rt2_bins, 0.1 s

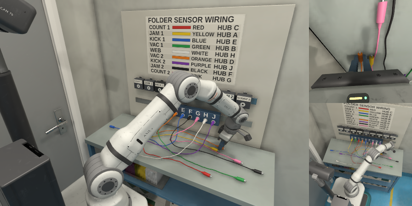R 641 -226 19, 9 26 -96, -99 12 -6, 14. Base. Camera -228 -434 671, 73 53 -43, 58 -82 -3

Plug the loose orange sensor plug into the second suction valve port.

0 128 127 129 128 128 128 254 128 128 128
